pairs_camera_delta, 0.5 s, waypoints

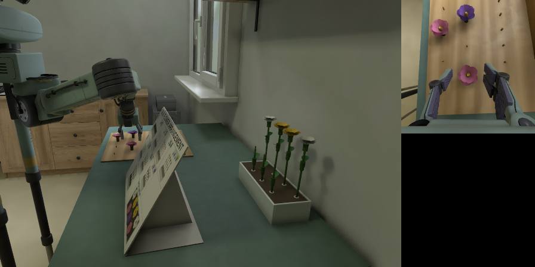R -322 9 1198, -10 70 71, 98 -4 17, 66. Base. Camera 465, 2 -95 -31

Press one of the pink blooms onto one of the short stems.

position x=-2 y=+42 z=+14 rotation rx=+0.0 ry=-0.5 rz=-0.1 | base forward=+0 left=+0 turn_left=+0.0
